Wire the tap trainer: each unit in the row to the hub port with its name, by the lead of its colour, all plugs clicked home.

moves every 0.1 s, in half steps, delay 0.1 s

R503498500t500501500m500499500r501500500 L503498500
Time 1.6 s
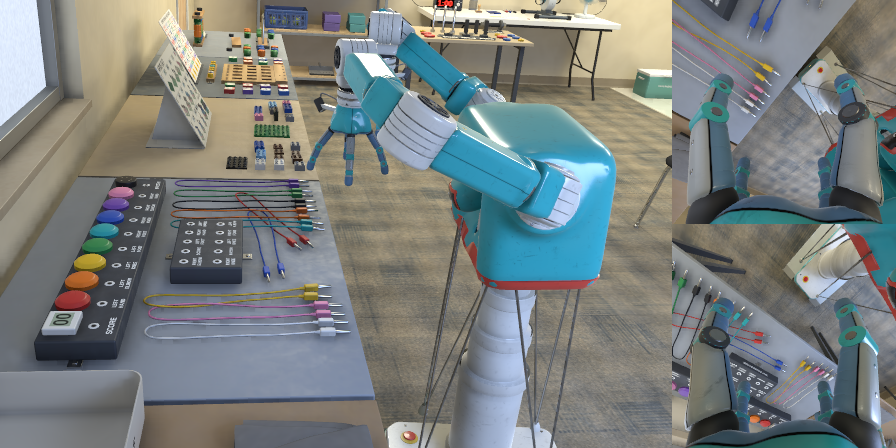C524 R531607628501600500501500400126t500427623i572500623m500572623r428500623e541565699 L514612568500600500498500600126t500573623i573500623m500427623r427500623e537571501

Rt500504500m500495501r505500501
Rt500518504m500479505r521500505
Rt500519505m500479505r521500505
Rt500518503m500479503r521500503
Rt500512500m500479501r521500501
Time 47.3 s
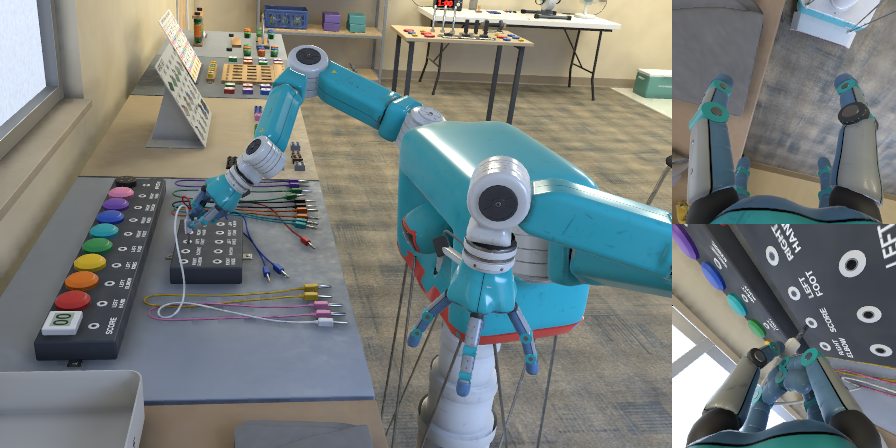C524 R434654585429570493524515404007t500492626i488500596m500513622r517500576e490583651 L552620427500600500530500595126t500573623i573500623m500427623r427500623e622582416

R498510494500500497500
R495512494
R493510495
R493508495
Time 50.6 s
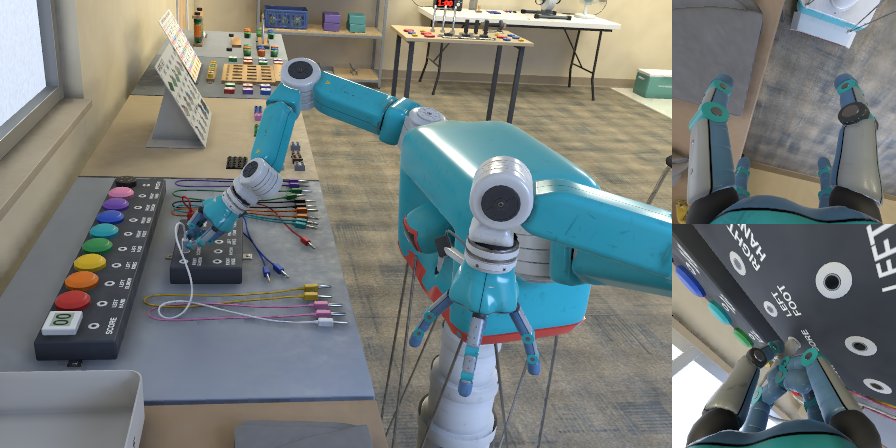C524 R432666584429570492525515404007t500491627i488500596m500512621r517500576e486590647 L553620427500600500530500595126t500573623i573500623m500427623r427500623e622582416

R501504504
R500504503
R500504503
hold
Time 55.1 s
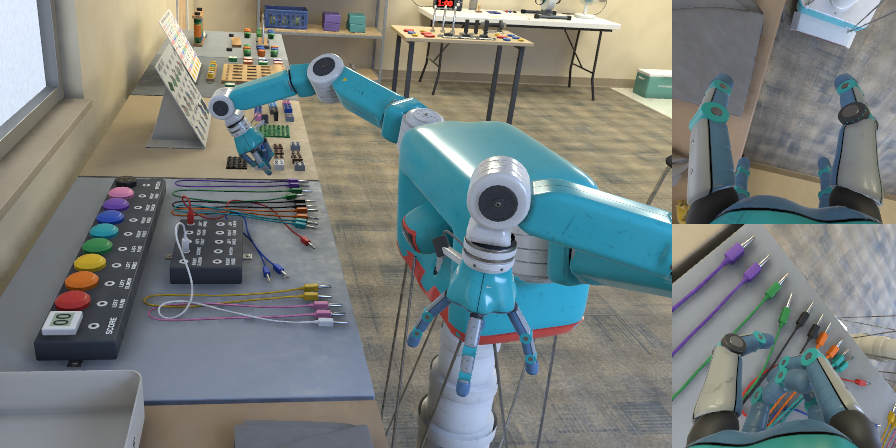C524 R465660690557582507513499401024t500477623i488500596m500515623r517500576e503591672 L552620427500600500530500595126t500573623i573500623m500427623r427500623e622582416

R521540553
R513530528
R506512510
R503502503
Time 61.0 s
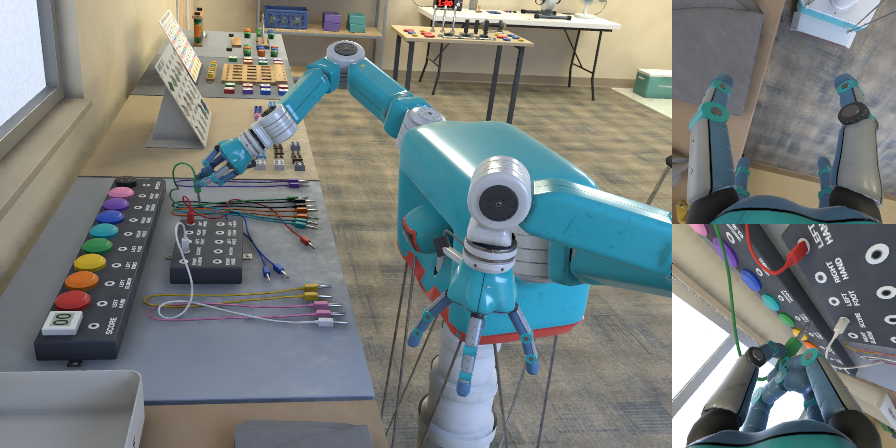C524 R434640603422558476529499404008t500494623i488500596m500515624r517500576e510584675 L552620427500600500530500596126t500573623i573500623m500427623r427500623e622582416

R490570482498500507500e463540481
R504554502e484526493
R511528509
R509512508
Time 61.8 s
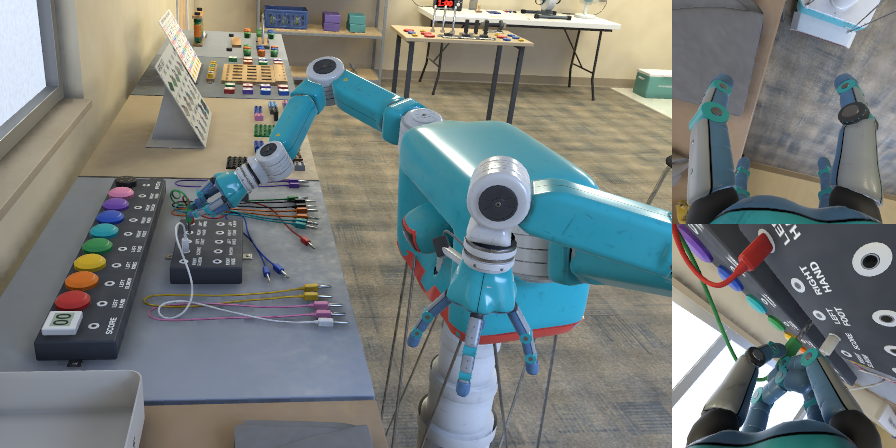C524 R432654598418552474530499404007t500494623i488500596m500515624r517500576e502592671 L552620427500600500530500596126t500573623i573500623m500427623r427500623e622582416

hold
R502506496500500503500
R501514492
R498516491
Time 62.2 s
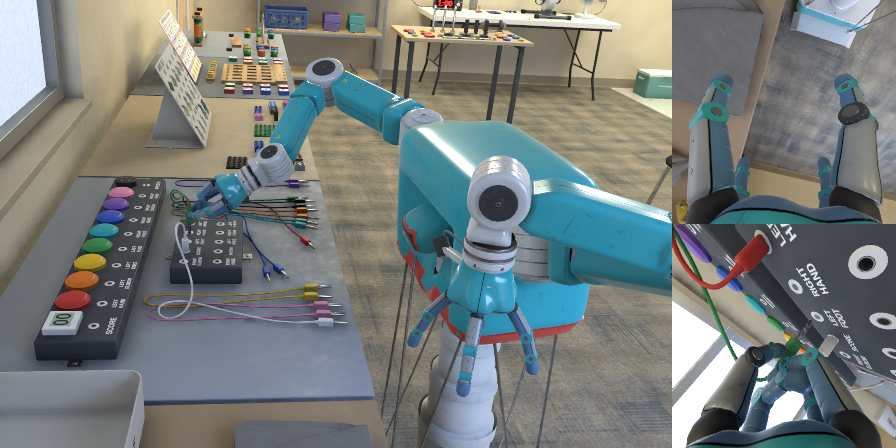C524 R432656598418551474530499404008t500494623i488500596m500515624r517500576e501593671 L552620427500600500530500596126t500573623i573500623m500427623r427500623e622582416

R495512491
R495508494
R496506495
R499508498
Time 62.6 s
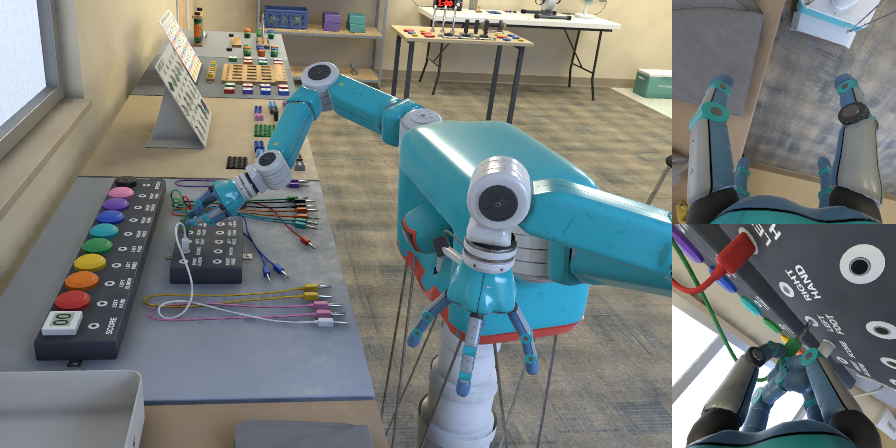C524 R431659596418551474530499404008t500494623i488500596m500515624r517500576e499596669 L552620427500600500530500595126t500573623i573500623m500427623r427500623e622582416

R501512502
R505512503
R505512503
R500512500
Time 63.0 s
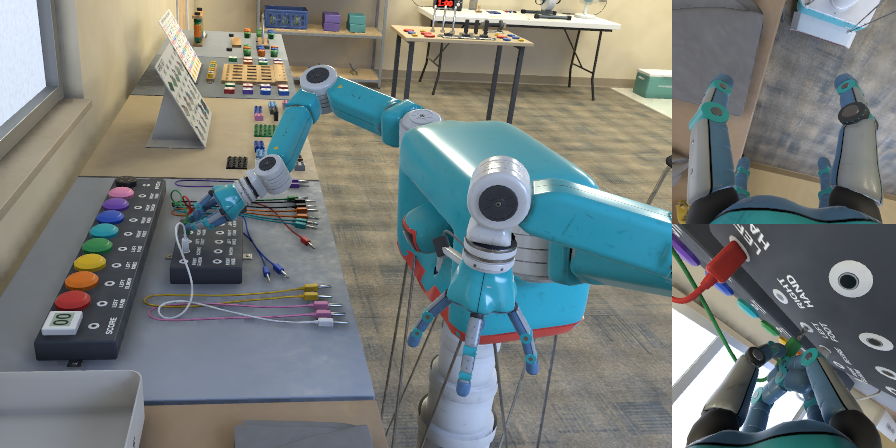C524 R431661596418550474530499405007t500494623i488500596m500515624r517500576e498597669 L552620427500600500530500595126t500573623i573500623m500427623r427500623e622582416

R493512495500500500500
R496508498
R503506500
R503506500
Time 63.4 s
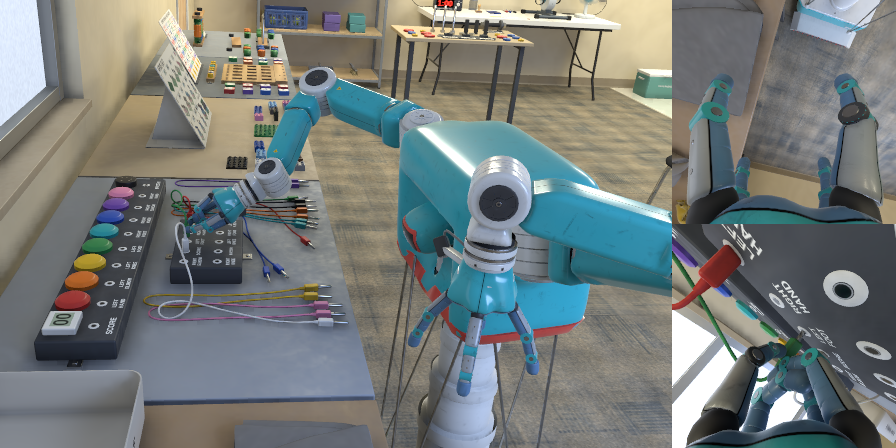C524 R431663596417550474530499405007t500494623i488500596m500515624r517500576e498599668 L552620427500600500530500596126t500573623i573500623m500427623r427500623e622582416

hold
hold
Rt500490503m500499498
Rt500484502m500501498
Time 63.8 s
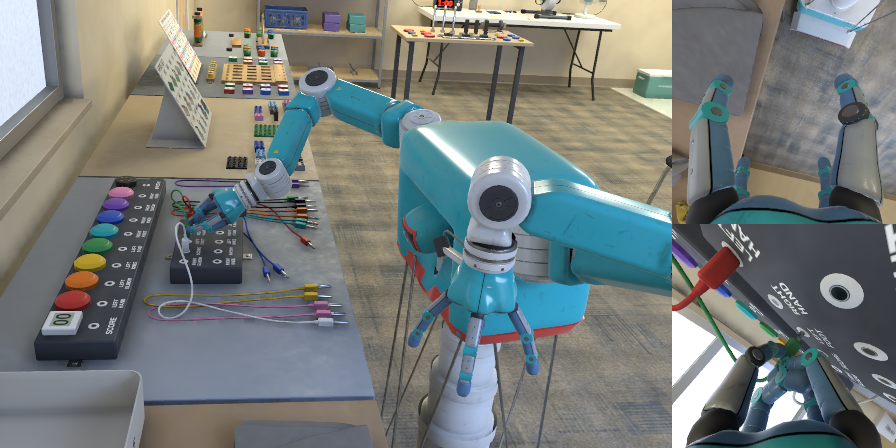C524 R431663596417550474530499405008t500494623i488500596m500515624r517500576e498599668 L552620427500600500530500596126t500573623i573500623m500427623r427500623e622582416

Rt500484502m500503498
Rt500484501m500502498
Rt500485500m500501499
Rt500493499m500499501
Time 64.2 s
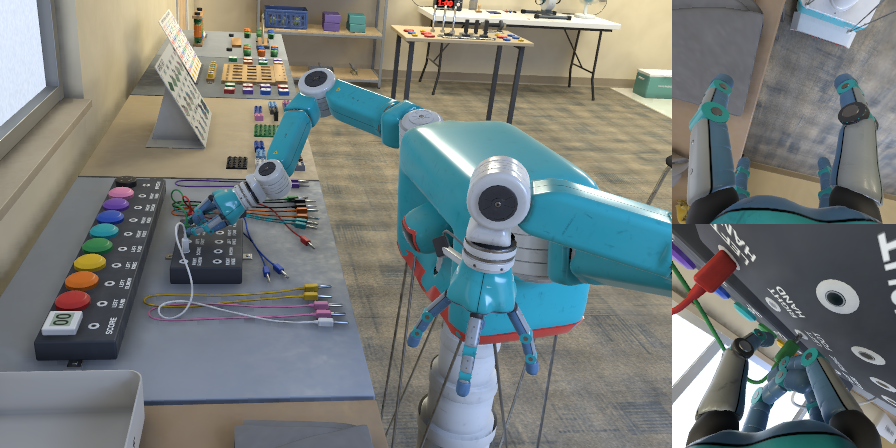C524 R431664596418550474530499405029t500474626i488500596m500517622r517500576e498599668 L552620427500600500530500596126t500573623i573500623m500427623r427500623e622582416

Rt500500498
Rt500505498m500498501
Rt500505498
Rt500505497
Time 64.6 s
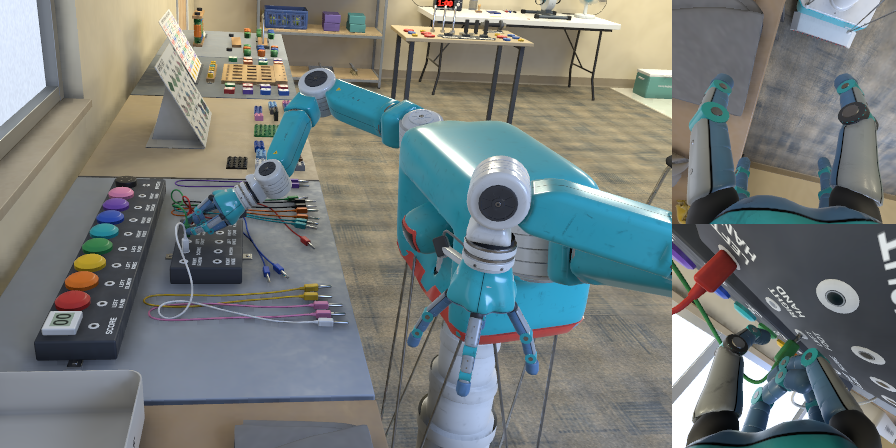C524 R431664596418550474530499405030t500472624i488500596m500516623r517500576e498599668 L552620427500600500530500596126t500573623i573500623m500427623r427500623e622582416

Rt500504497m500498500
Rt500505497
R500496500502500499500t500504497m500497500
R499492496504500489500
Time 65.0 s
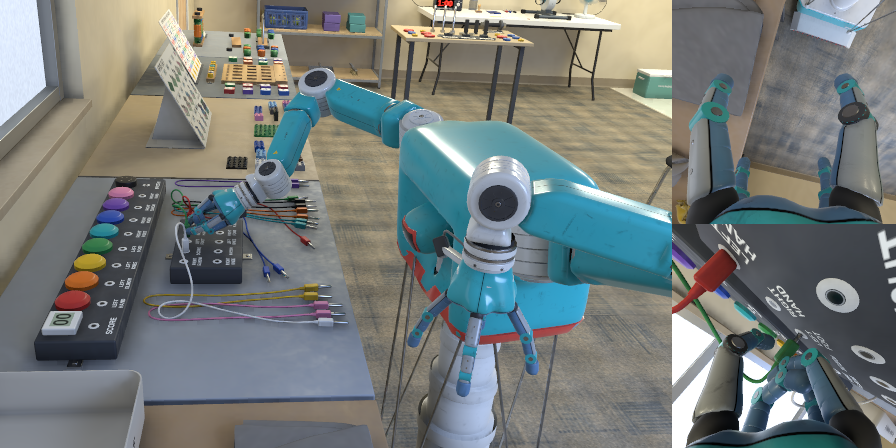C524 R431664596418550474530499405023t500478620i488500596m500515623r517500576e498599668 L552620427500600500530500595126t500573623i573500623m500427623r427500623e622582416

R497486490507500478500m500497500
R497482487509500471500t500501499m500498499
R498482486508500472500m500500499e487448469
R499482496506500482500t500501499m500502500e494464481
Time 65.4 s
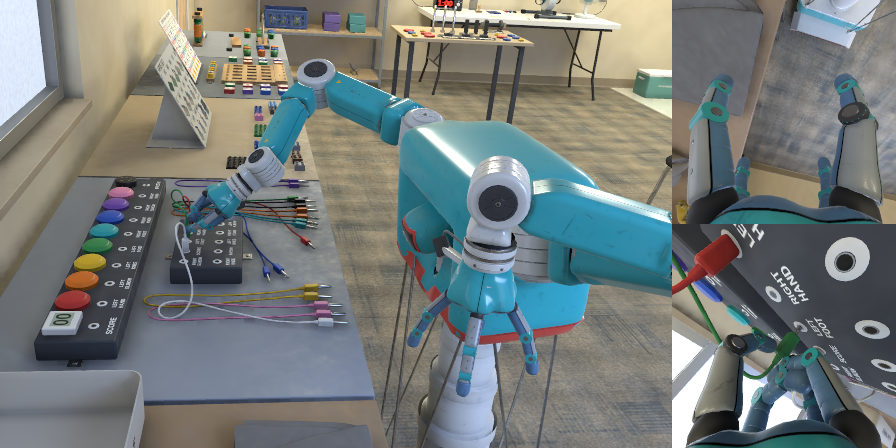C524 R430661594427564477530500404018t500481618i488500596m500513623r517500576e496593665 L552620427500600500530500596126t500573623i573500623m500427623r427500623e622582416

R500484503e502484496
R500490506
hold
hold
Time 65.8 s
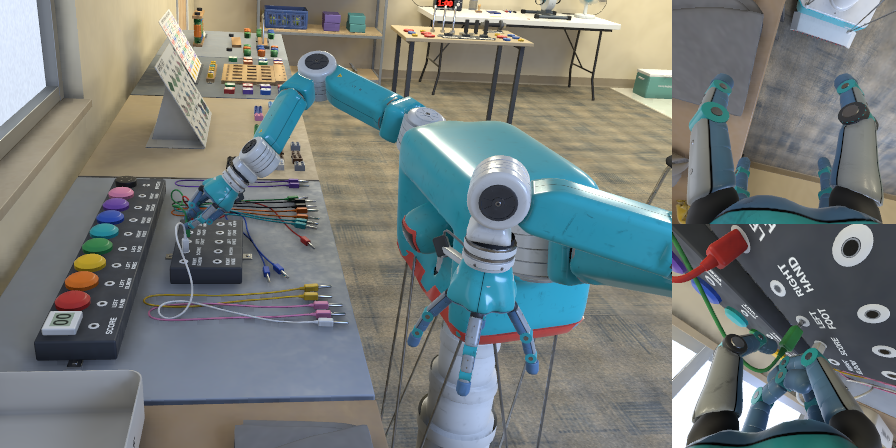C524 R430659594430568479530500404019t500481617i488500596m500514623r517500576e496588663 L552620427500600500530500596126t500573623i573500623m500427623r427500623e622582416

hold
Rt500509500m500491499
Rt500516501m500489498
Rt500516500
Rt500513499
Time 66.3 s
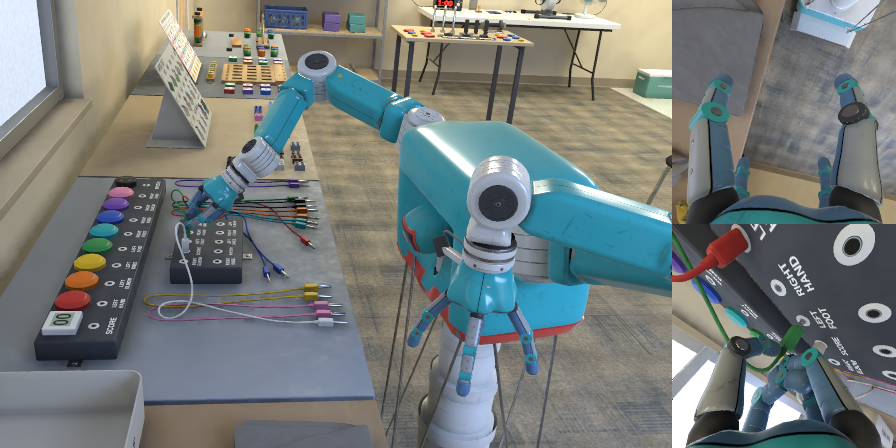C524 R430659594430568479530500404006t500489618i488500596m500509623r517500576e496588663 L552620427500600500530500595126t500573623i573500623m500427623r427500623e622582416

Rt500518493m500493497
Rt500524483m500489494
Rt500522484m500483490
Rt500518487
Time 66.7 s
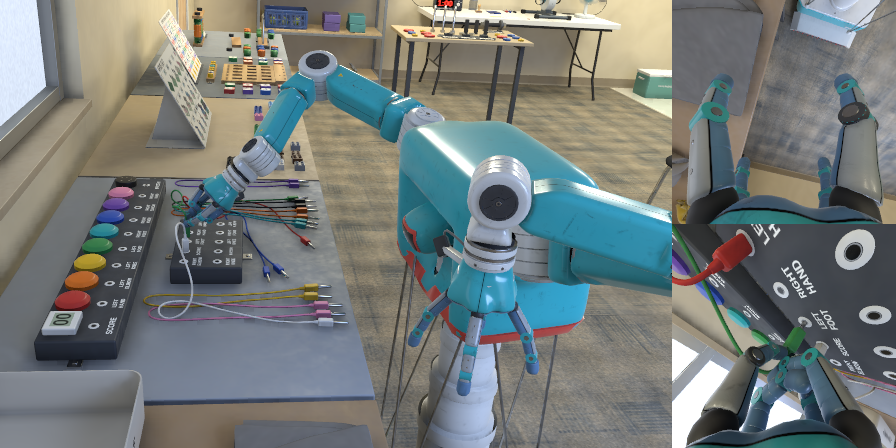C524 R430659595430568479529501404000t500497621i488500596m500511624r517500576e496588663 L552620427500600500530500595126t500573623i573500623m500427623r427500623e622582416

Rt500514490m500481489
Rt500510492
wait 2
R500518494
R500534497
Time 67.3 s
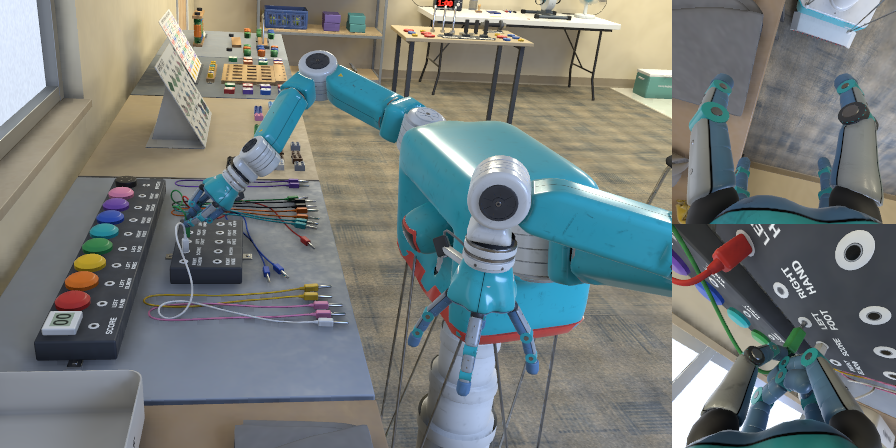C524 R430659595430568479529500404000t500496620i488500596m500510624r517500576e496588663 L552620427500600500530500596126t500573623i573500623m500427623r427500623e622582416

R502550499
R500562500t500507494
R500564500t500508493
R500556500t500511491
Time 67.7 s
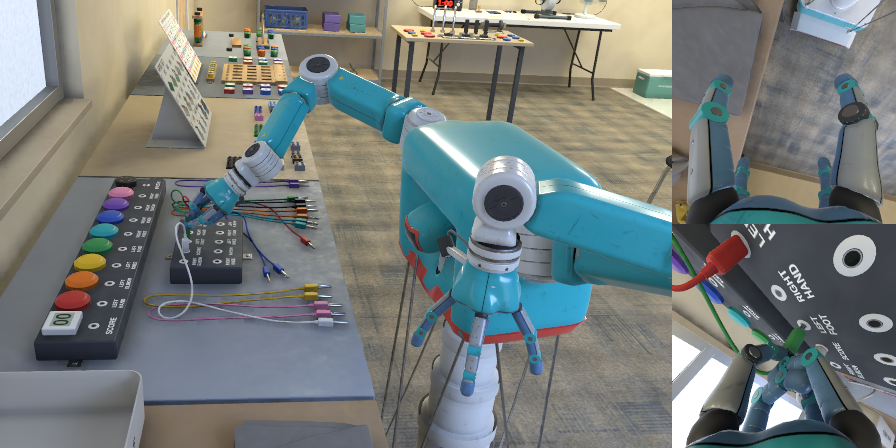C524 R430662595428566478529500404001t500495619i488500596m500509623r517500576e496590664 L553620427500600500530500596126t500573623i573500623m500427623r427500623e622582416

R500524500t500517488
R500510500t500521484
R500508500t500524481
R499508498
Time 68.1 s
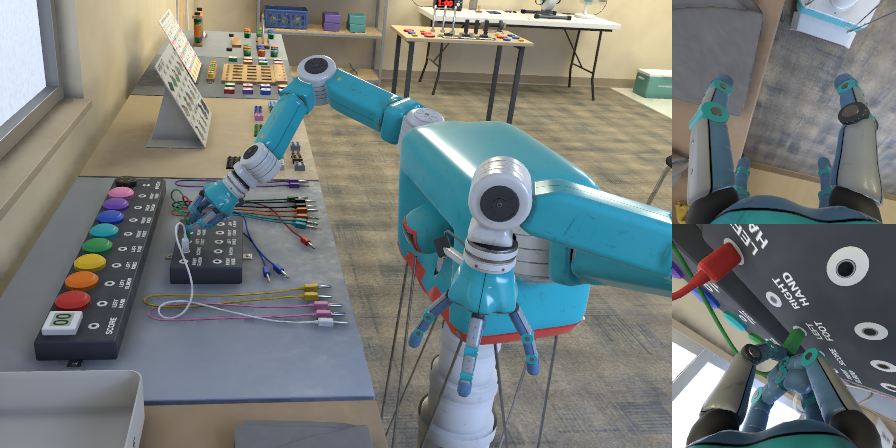C524 R430662595429567478529500404001t500496619i488500596m500510623r517500576e496591664 L552620427500600500530500595126t500573623i573500623m500427623r427500623e622582416

hold
hold
Rt500494502m500499499
Rt500485502m500504500
Rt500485502m500508499
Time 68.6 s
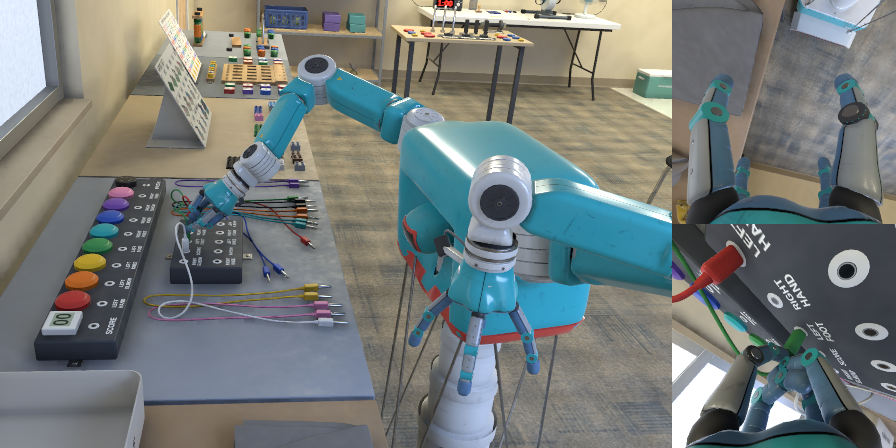C524 R430662596430568478529500404001t500497619i488500596m500511624r517500576e496590664 L552620427500600500530500595126t500573623i573500623m500427623r427500623e622582416

R500508500t500485502
Rt500486501m500504500
Rt500486500m500499501
Rt500497498
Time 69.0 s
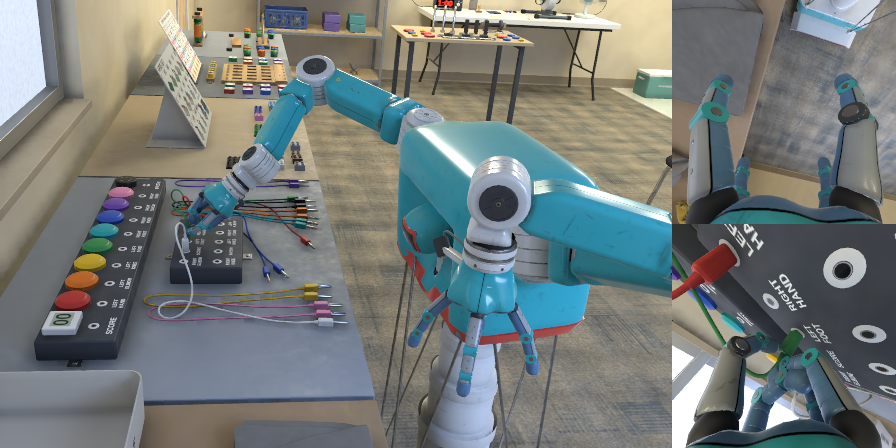C524 R430664595430568478530500404024t500480620i488500596m500517623r517500576e495591663 L552620427500600500530500595126t500573623i573500623m500427623r427500623e622582416

Rt500504498
Rt500506499
hold
Rt500502500
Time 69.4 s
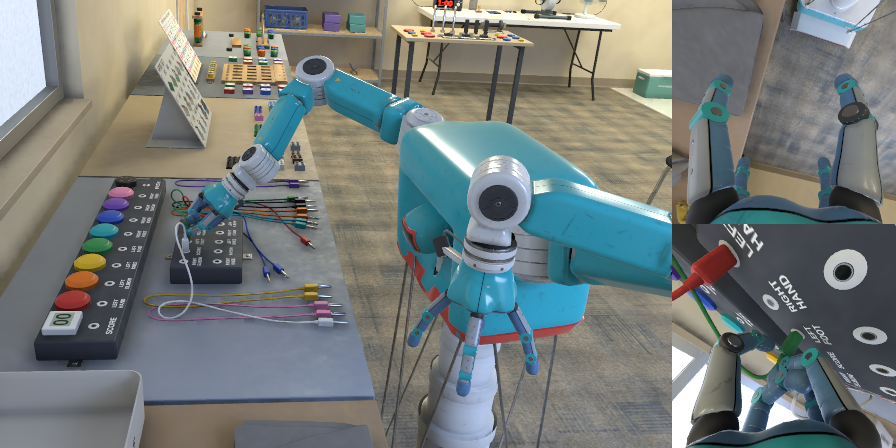C524 R430664595430568478530500404023t500479618i488500596m500516624r517500576e495591663 L552620427500600500530500595126t500573623i573500623m500427623r427500623e622582416

hold
R506494500t500500501
R528472502m500500499
R554446504t500499501
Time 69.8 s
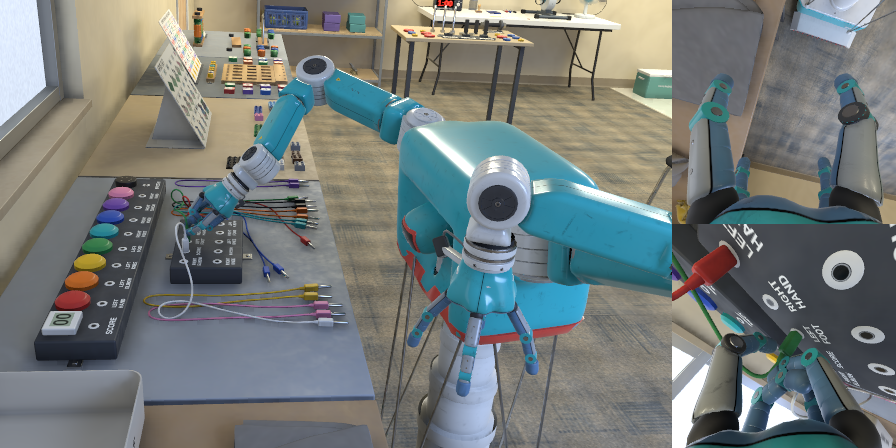C524 R431663595430568479529500404021t500481618i488500596m500515624r517500576e495591663 L552620427500600500530500596126t500573623i573500623m500427623r427500623e622582416

R566426507502500493500t500499501
R563422507503502485500t500499501e542444519
R554434496506504476500t500499502
R544456484510504468500t500498502
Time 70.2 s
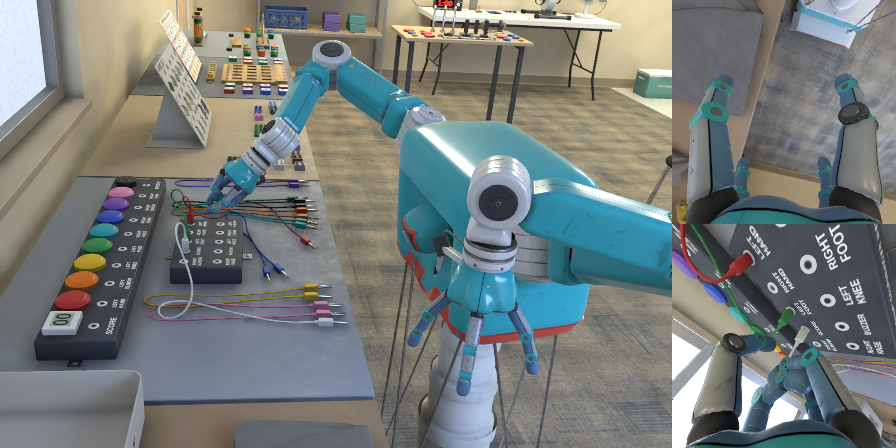C524 R444648597435573480528500404022t500480620i488500596m500515623r517500576e503582669 L552620427500600500530500596126t500573623i573500623m500427623r427500623e622582416

R538478470509502464500t500498502
R536494459507502462500t500498501
R535506455509504464500t500498501
R532510454509504464500
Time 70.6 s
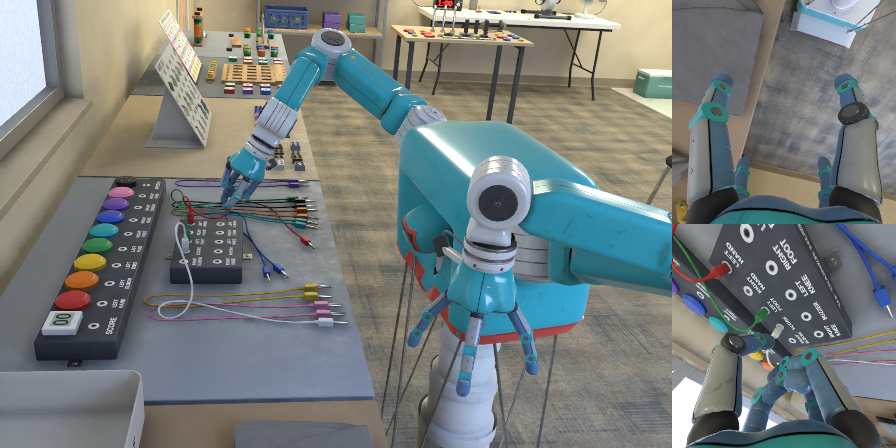C524 R452645590455589488526500404024t500477622i488500596m500515623r517500576e501574663 L552620427500600500530500596126t500573623i573500623m500427623r427500623e622582416

R529512454507504462500
R529514454507504462500e464494439
R531516456509504464500e465498438
R531514456507504465500e467506439
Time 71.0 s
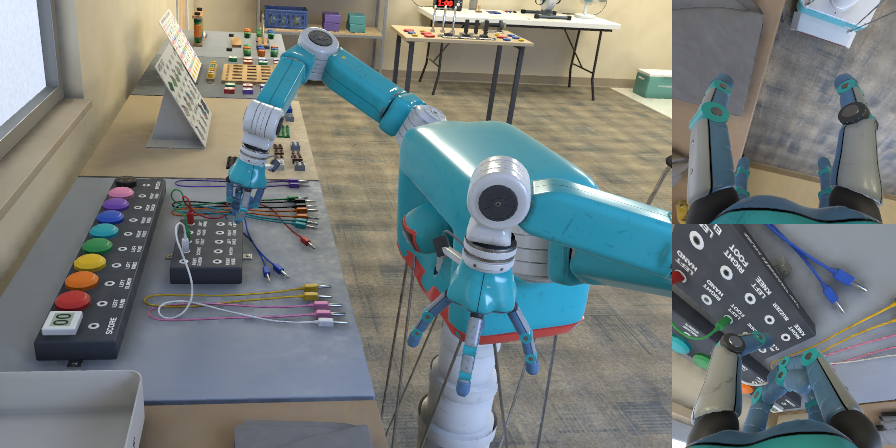C524 R460648581480598495523500403025t500476622i488500596m500515623r517500576e494572650 L552620427500600500530500595126t500573623i573500623m500427623r427500623e622582416

R531514456506504464500
R528514455506504464500
R529514454506504464500
R531516456506504464500
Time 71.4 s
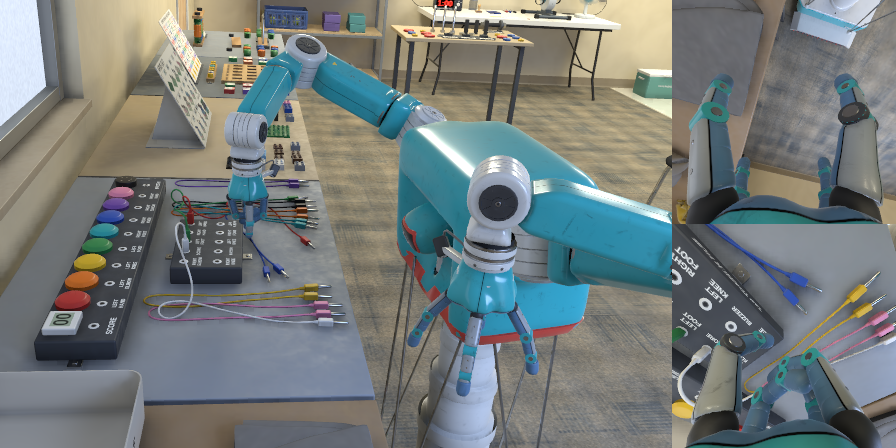C524 R466652572507600501520500402025t500476622i488500596m500515623r517500576e487575638 L552620427500600500530500596126t500573623i573500623m500427623r427500623e622582416

R529516457506502464500
R529516457506502464500
R529516454506504464500e479536439
R529516457506504464500
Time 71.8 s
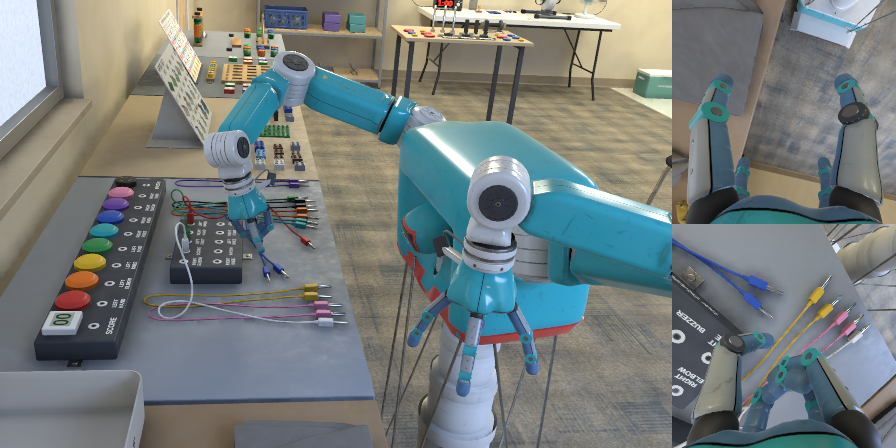C524 R473655562533594506518500402025t500476622i488500596m500515623r517500576e482582625 L552620427500600500530500595126t500573623i573500623m500427623r427500623e622582416

R530516458504504465500
R531518456504504465500
R534522453504504465500
R536530453504504465500
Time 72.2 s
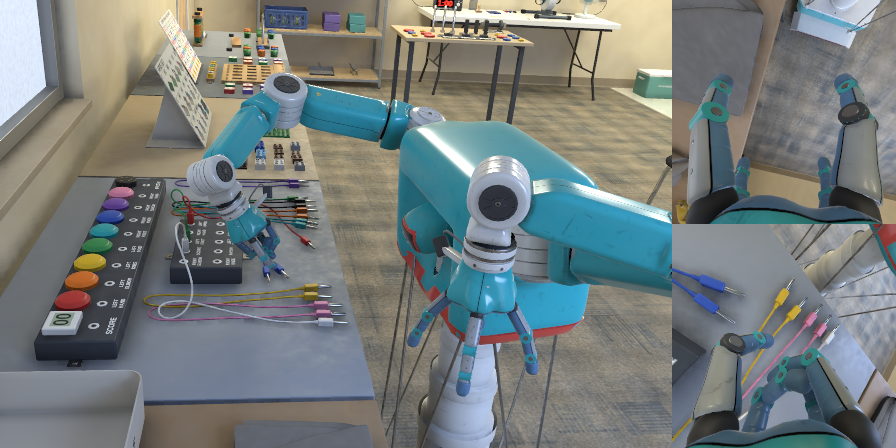C524 R481659553557582509515500401025t500476622i488500596m500515623r517500576e479592613 L552620427500600500530500595126t500573623i573500623m500427623r427500623e622582416

R539540462502504475500e498550454
R538546470501502486500
R527532482500500494500
R512514492
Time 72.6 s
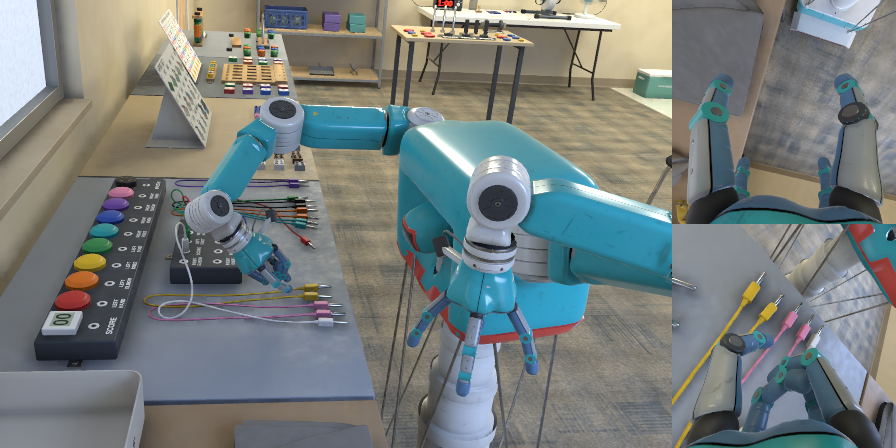C524 R489668546570571510513500401025t500476622i488500596m500515623r517500576e478602603 L552620427500600500530500596126t500573623i573500623m500427623r427500623e622582416

R503502497
hold
hold
hold
R517504520500502500500
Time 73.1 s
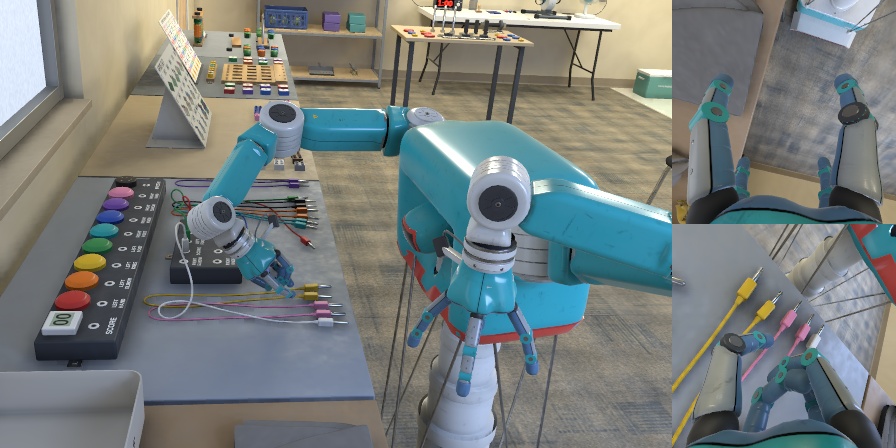C524 R490669545570571509513500401025t500476622i488500596m500515623r517500576e478604602 L552620427500600500530500596126t500573623i573500623m500427623r427500623e622582416

R534512537
R542516546500502500500
R538516541500502500500
R524520525e499500524
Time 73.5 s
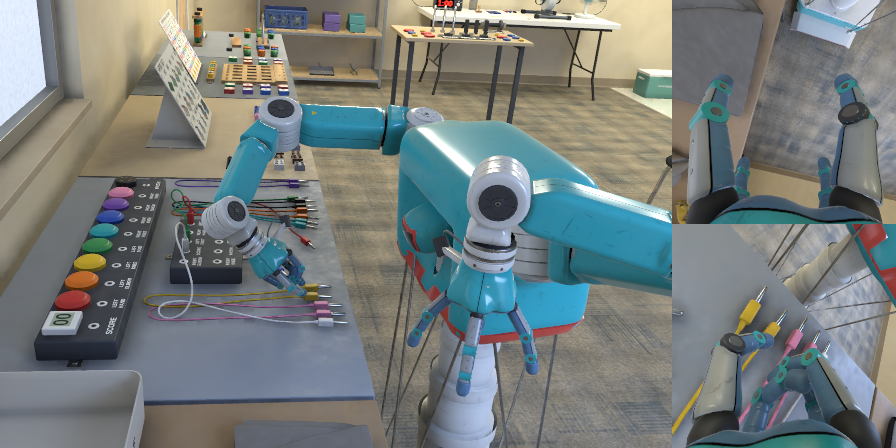C524 R496672552570571508512500401025t500476622i488500596m500515623r517500576e477604610 L552620427500600500530500596126t500573623i573500623m500427623r427500623e622582416

R508524509
R502520499
R500516500
R500510503
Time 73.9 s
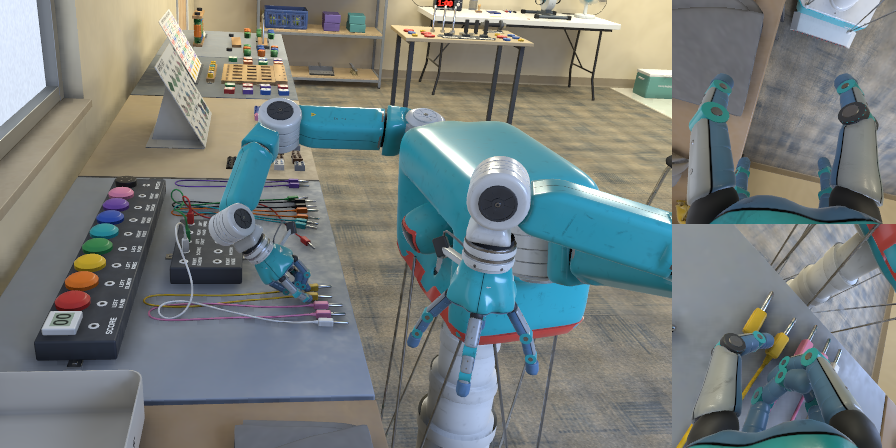C524 R498677554570571508512500401025t500476622i488500596m500515623r517500576e477605613 L552620427500600500530500596126t500573623i573500623m500427623r427500623e622582416

R501506504
R500502513
R500498521
R499496527
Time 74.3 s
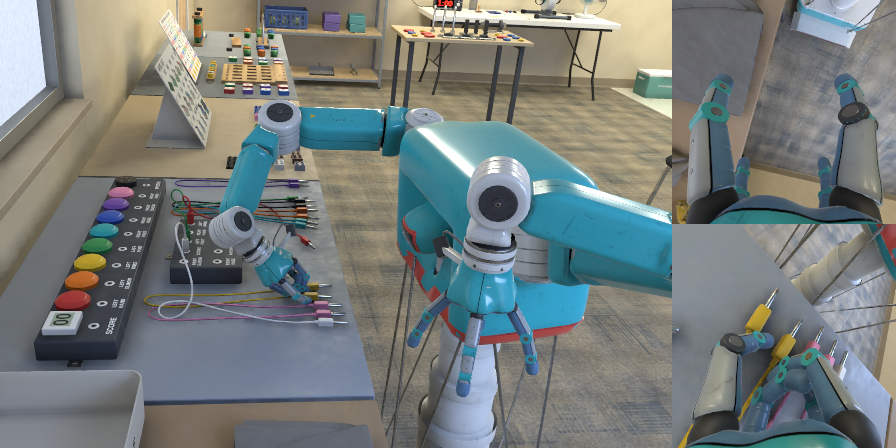C524 R498678556570571508512500401025t500476622i488500596m500515623r517500576e477607613 L552620427500600500530500595126t500573623i573500623m500427623r427500623e622582416

R499494524
R500482516
R498470501
R490468479
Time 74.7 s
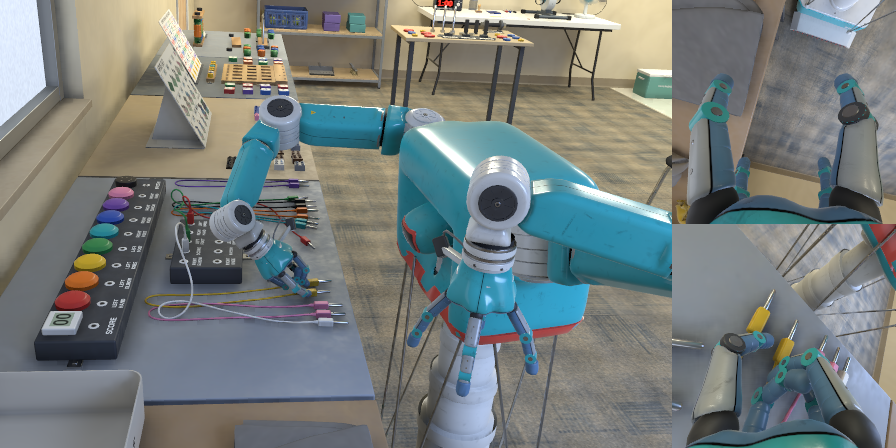C524 R497676560570571508511500401025t500476622i488500596m500515623r517500576e477605618 L552620427500600500530500595126t500573623i573500623m500427623r427500623e622582416

R482474463e500492466
R477478457e501496457
R475478455e502498456
R478480458e502504456
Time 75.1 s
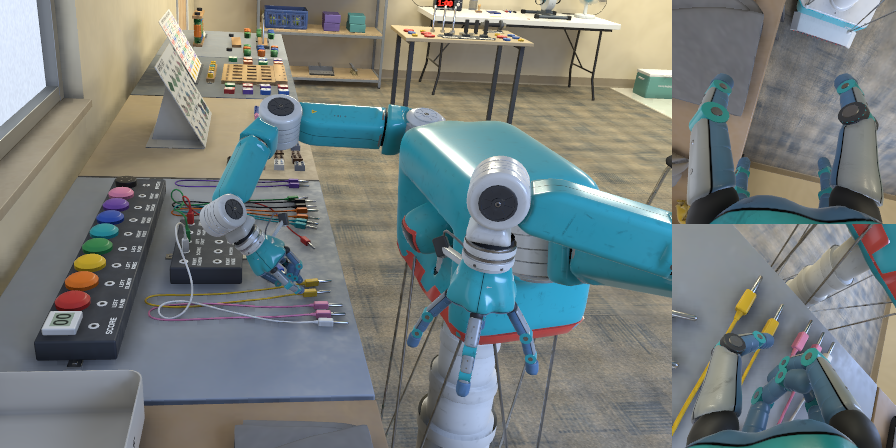C524 R493671553570571508512500401025t500476622i488500596m500515623r517500576e477603612 L552620427500600500530500595126t500573623i573500623m500427623r427500623e622582416

R480482464e503502461
R488486476
R494492487
R499496496
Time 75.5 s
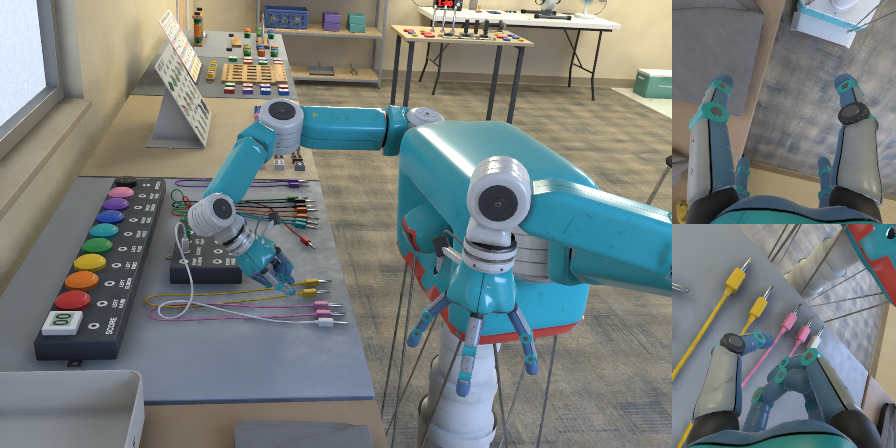C524 R490668546570571508512500401025t500476622i488500596m500515623r517500576e478603604 L552620427500600500530500596126t500573623i573500623m500427623r427500623e622582416

hold
hold
R527508504500512500500
R552518506500522500500
R565522508499526498500e496498548
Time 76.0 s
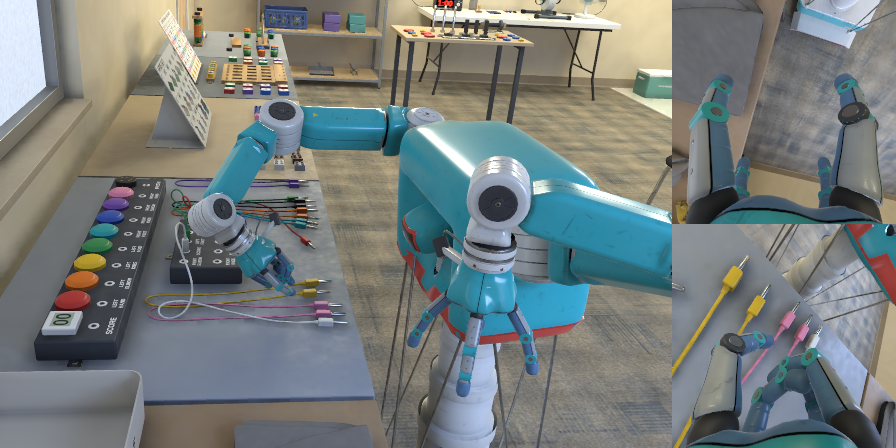C524 R491669546570571506509500400025t500476622i488500596m500515623r517500576e478604605 L552620426500600500530500596126t500573623i573500623m500427623r427500623e622582416

R559522505497524500500
R537522503500516500500
R514520504
R501514504
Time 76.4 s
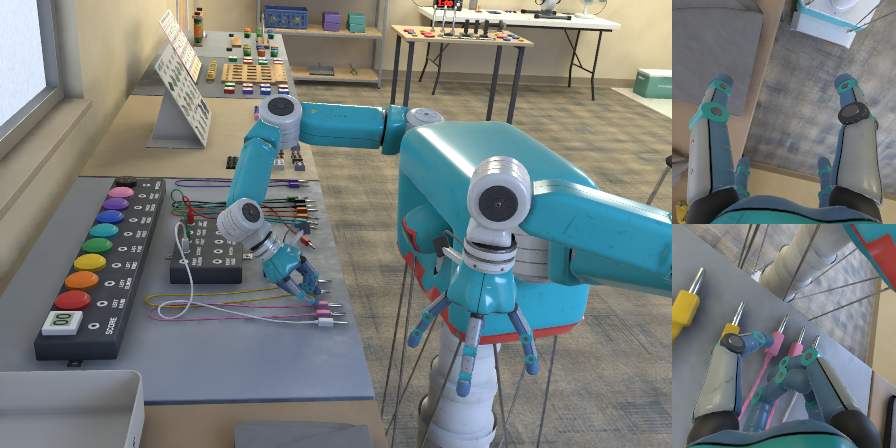C524 R503674547571570494492500400025t500476622i488500596m500515623r517500576e477604614 L552620427500600500530500596126t500573623i573500623m500427623r427500623e622582416

R500508506
R500506506
R501508504
hold
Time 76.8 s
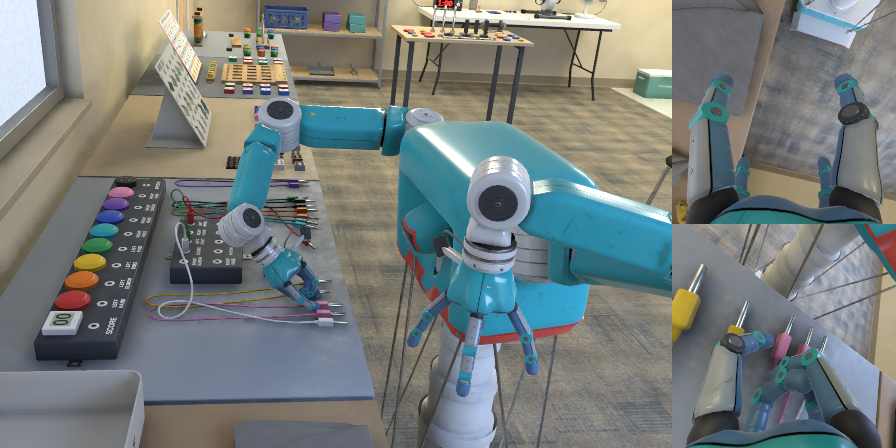C524 R503677548571570494492500400025t500476622i488500596m500515623r517500576e477606614 L552620427500600500530500596126t500573623i573500623m500427623r427500623e622582416

hold
R502498499
hold
hold
hold
